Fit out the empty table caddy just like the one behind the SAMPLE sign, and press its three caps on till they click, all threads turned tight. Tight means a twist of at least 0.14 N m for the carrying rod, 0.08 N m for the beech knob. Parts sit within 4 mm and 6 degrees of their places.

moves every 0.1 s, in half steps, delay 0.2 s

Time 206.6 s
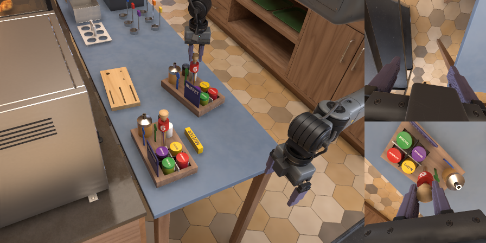C546 R519667506500600500402500519028e514558569 L572669361500600500462500592094e647620412

R500500500500616500500
R500500500500614500500
R500500500500614500500
R500500500500616500500
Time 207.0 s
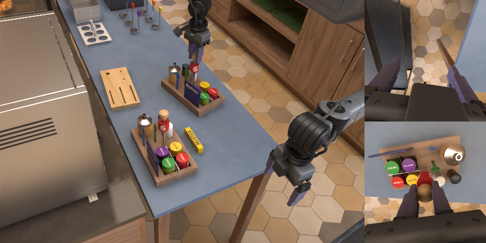C546 R519667506500600500451500587028e515559570 L572669361500600500462500592094e647620412

R500500500500616500500e501498502
R500500500500614500500
R500500500500614500500
R500500500500616500500
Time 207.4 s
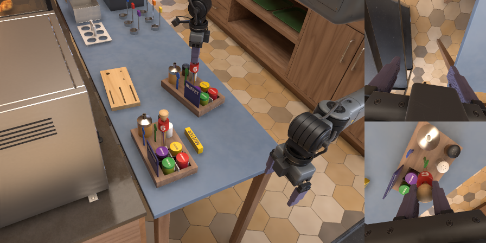C546 R519667506500600499526500597028e516559571 L572669361500600500462500592094e647620412

R500500500500616500500
R500500500500616500500e498498501
R500500500500616500500
R500500500500614500500
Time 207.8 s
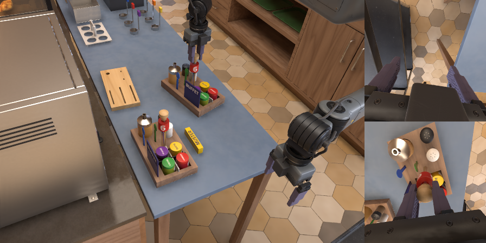C546 R519667506500600499595501532028e517560571 L572669361500600500462500592094e647620412

R500500500500614500500
R500500500500616500500
R500500500500616500500
R500500500500616500500e497500499
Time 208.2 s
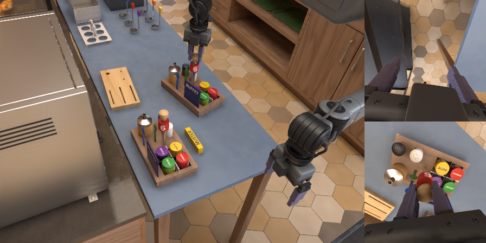C546 R519667506499600500591500458028e517560571 L572669361500600500462500592094e647620412

R500500500500614500500
R500500500500606500500
R500500500500590500500
R500500500500562500500
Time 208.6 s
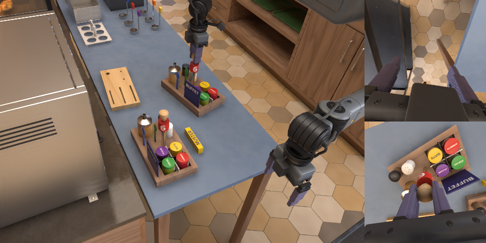C546 R519667506500600500517500401028e517561571 L572669361500600500462500592094e647620412

R500500500500528500500
hold
hold
R500500500500500500510
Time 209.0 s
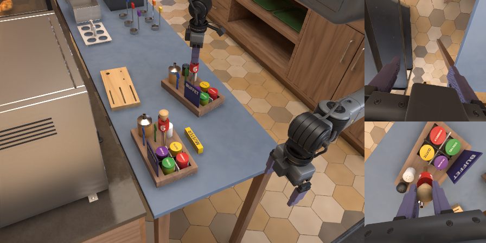C546 R519667506500600500489500401028e517561571 L572669361500600500462500592094e647620412

R500500500500500500509
hold
hold
R500500500500494500500
R500500500500468500500
